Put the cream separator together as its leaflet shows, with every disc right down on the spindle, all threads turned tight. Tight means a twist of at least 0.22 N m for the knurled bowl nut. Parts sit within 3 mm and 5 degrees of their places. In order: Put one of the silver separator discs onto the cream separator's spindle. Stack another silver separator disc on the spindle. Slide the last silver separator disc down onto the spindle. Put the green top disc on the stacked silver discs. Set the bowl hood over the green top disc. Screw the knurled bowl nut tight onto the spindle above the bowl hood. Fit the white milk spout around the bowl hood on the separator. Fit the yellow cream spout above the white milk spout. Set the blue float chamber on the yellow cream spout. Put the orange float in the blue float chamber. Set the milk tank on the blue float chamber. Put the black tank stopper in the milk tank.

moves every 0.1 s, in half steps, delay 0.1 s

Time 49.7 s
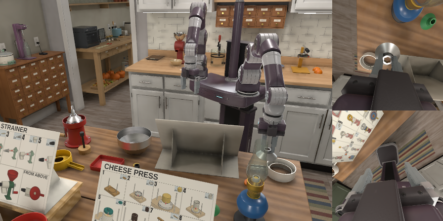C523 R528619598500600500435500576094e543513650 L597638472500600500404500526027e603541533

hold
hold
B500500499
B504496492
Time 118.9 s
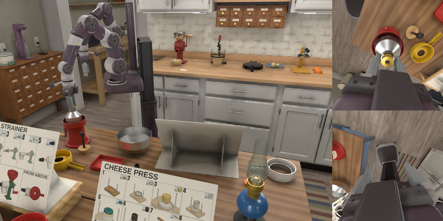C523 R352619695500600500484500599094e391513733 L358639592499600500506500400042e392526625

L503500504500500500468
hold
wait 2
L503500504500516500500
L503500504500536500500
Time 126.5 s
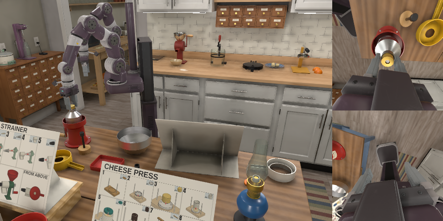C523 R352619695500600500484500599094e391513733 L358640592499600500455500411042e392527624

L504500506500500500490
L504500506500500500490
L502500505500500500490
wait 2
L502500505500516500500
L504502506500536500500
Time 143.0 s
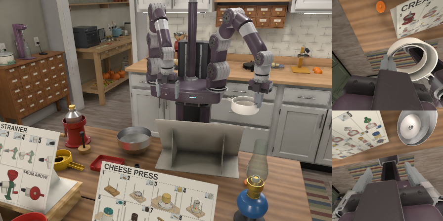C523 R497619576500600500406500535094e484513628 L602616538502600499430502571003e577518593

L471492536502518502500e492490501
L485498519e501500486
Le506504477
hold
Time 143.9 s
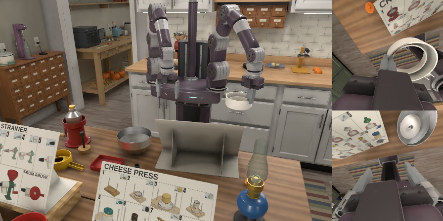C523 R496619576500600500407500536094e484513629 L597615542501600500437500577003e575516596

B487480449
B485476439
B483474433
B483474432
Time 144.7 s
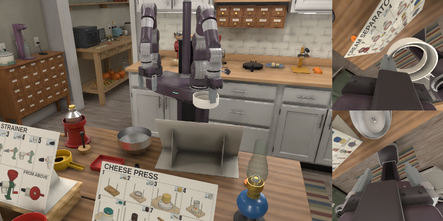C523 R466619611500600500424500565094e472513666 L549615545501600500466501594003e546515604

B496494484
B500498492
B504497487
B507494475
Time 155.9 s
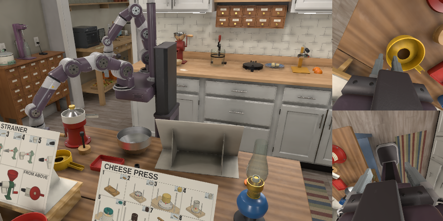C523 R396620690500600500533500594094e445514703 L336676531501600500598499519027e375574567

L500506502500506500500
L498518506500514500500
L500528508500516502500
L500536506500512502500
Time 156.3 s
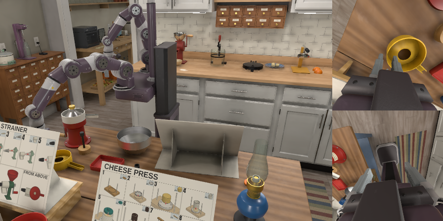C523 R396620690500600500533500594094e445514703 L336678532501600500599499515027e375576567

L502536504
L502530502
L502522502
L502514500
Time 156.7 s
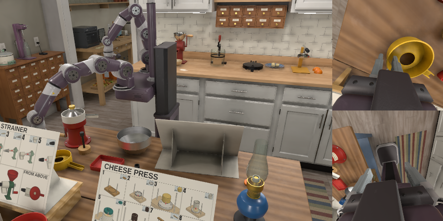C523 R396620690500600500533500594094e445514703 L336686532500600500600500509027e374582567

L502508500
hold
L502498502
L502496502500500500473
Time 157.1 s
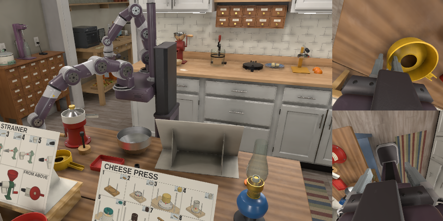C523 R396620690500600500533500594094e445514703 L335689532500600500600500509027e374585566

hold
L502498502
hold
hold
hold
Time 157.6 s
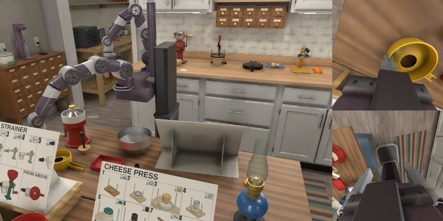C523 R396620690500600500533500594094e445514703 L336689532500600500600500509003e374584566

hold
hold
L502496502
L500496502
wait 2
L502492500
L502476500
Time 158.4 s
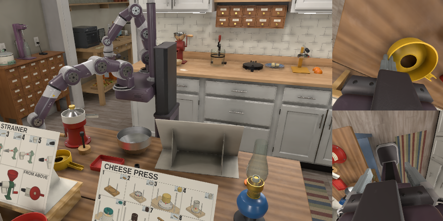C523 R396620690500600500533500594094e445514703 L335689532500600500600500509003e374584567

L502454502
L502424504500498500500
L502402508500494498500
L507390514500488498500
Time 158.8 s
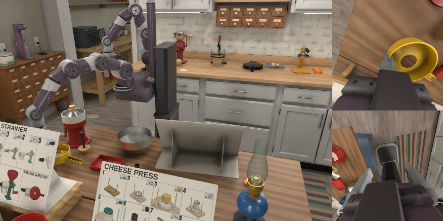C523 R396620690500600500533500594094e445514703 L335677532500600499599501511003e375576567

L509388518500484498500
L511388523502476500500
L514392529502470500500
L516402533502466498500
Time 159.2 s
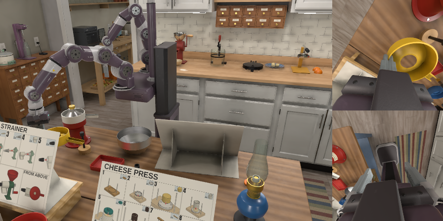C523 R396620690500600500533500594094e445514703 L337651537499600499596501529003e380553574

L518414535500464498500
L518426535500464498500
L518436535502464498500
L518444535502462498500
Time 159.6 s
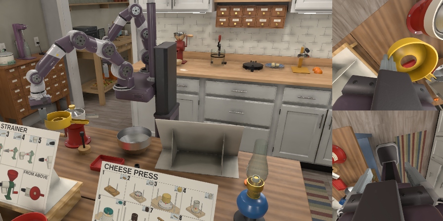C523 R396620690500600500533500594094e445514703 L341635545500600499585501553003e386540582

L520448535500462498500
L520454535500462500500
L522458535500462500500
L522464535500462498500
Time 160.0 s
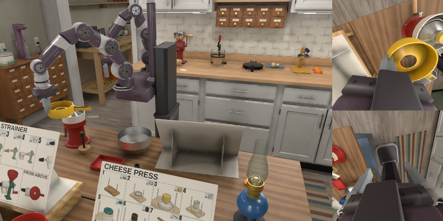C523 R396620690500600500533500594094e445514703 L344626551499600499568501573003e390533587

L522468533502462498500
L522472533502462500500
L522474533500462500500
L522476533500462498500
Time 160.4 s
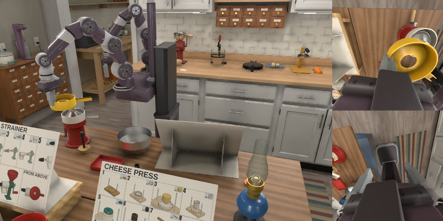C523 R396620690500600500533500594094e445514703 L348620558500600499545501589003e396527592

L524478533502462498500
L524482533502464500500
L524486533500464500500
L526490531500462498500
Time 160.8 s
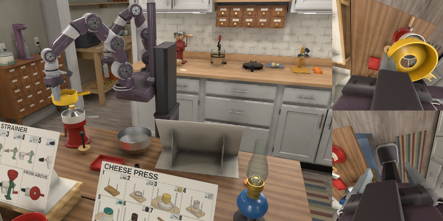C523 R396620690500600500533500594094e445514703 L354616566500600499514501599003e402522599

L526492531500462498500
L524496533502462500500
L526500533502462500500
L526506531500464500500
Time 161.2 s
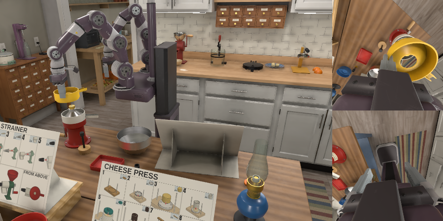C523 R396620690500600500533500594094e445514703 L358616571500600499489501599003e406520602

L526514529500464500500
L525532527502466500500
L521548523502470500500
L513558515500482500500
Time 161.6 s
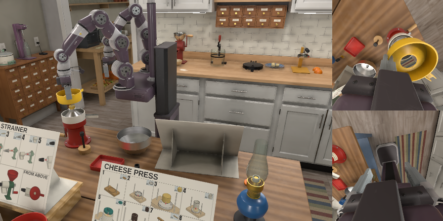C523 R396620690500600500533500594094e445514703 L363621577501600499463501593003e409520605

L506560506
L502548502
L502532502
L502514502
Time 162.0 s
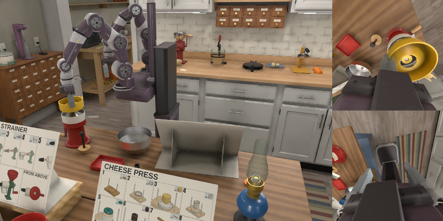C523 R396620690500600500533500594094e445514703 L364633578501600499458501591003e403523602

hold
L502498502
hold
hold
L502502502
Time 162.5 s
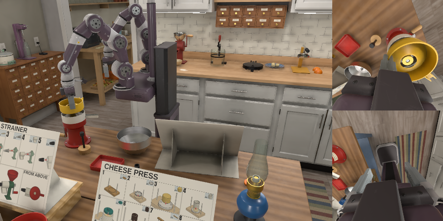C523 R396620690500600500533500594094e445514703 L364635578501600499458501591003e402524601

L502506502
L502508502
L502508502500498500500
L502510502
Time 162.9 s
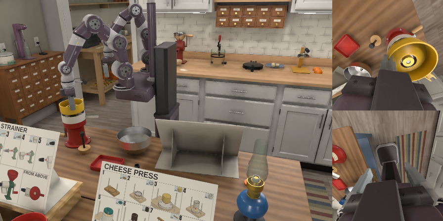C523 R396620690500600500533500594094e445514703 L364637578501600499458501591003e401525601

L502510502
L502508502
L502508502
L502508502
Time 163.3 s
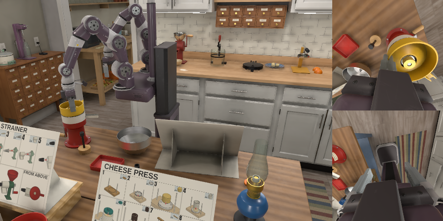C523 R396620690500600500533500594094e445514703 L364639578501600499457501590003e400526600

L502508502
L502508502
L502510502
L502508502
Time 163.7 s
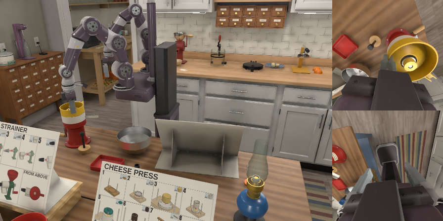C523 R396620690500600500533500594094e445514703 L364641578500600499457501590003e399527599

L502506502
L502498502
hold
hold
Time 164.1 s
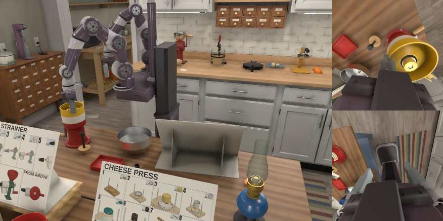C523 R396620690500600500533500594094e445514703 L364642578500600499457501590003e398527599

L502498500500500500500
hold
hold
L502498502500500498516
hold
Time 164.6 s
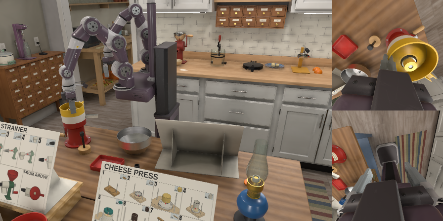C523 R396620690500600500533500594094e445514703 L364642578500600499457501590003e399527599

L502500502
hold
L502488502
L502470502
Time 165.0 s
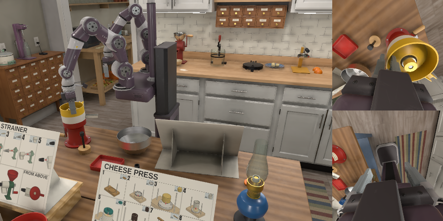C523 R396620690500600500533500594094e445514703 L364642578501600500457501590019e398528599

L500454498
L496442492500498500500
L485450473500492500540
L469470446500484500540
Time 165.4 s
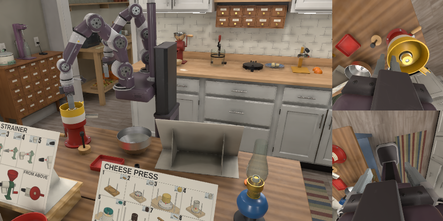C523 R396620690500600500533500594094e445514703 L363630575501600499455501589034e403523601

L460496424500478500540
L459520412500476500517
L466540414500476500500
L472554417498478500500
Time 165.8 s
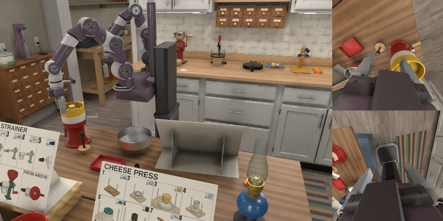C523 R396620690500600500533500594094e445514703 L355632560501600501442500582076e397528593

L478566423498480500500
L482574429498482502500
L487580435496484502500
L491584440496486502500
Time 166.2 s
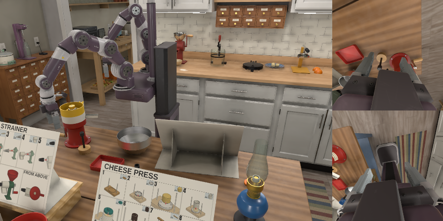C523 R396620690500600500533500594094e445514703 L350647543501600501431500572076e388542579

L493586448498488502500
L496586456498490502500
L498572466498492502500
L499552478498494500500
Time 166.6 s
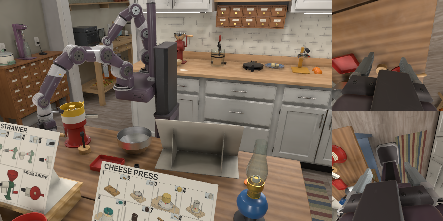C523 R396620690500600500533500594094e445514703 L348665532501600501425500566076e383558569

L499528490
L502510498
L502502500498500502500
hold
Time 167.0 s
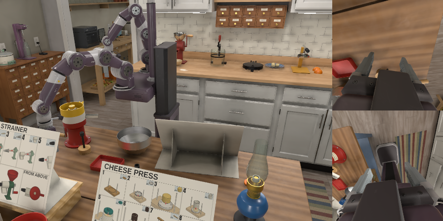C523 R396620690500600500533500594094e445514703 L348671530501600500424501565076e382565566

hold
B496499505
B486498518
B473495535
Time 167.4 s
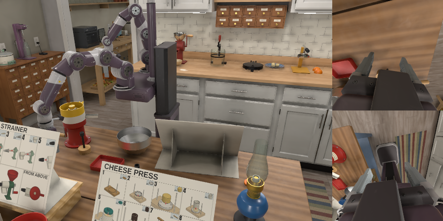C523 R396620689500600500532500595094e446514703 L350671528501600500423501564076e383565565

B462491550
B454488560
B453489561
B459491553
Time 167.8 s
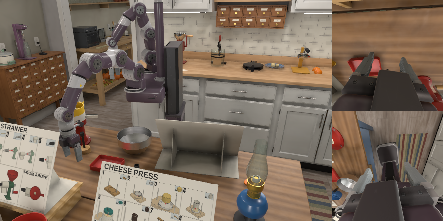C523 R412619675500600501515500599094e461513700 L394671509501600501413500550076e423562552

B469494539
B484497521
L490506500 B491500512
B485502520
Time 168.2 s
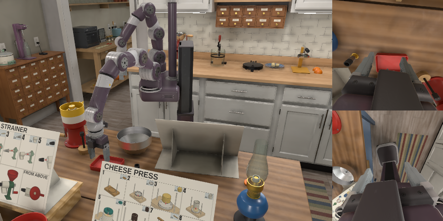C523 R421619671499600500507500600094e466514699 L416670504500600500410500543076e439563549

B471503537
B459503551
B452502559
B452502559
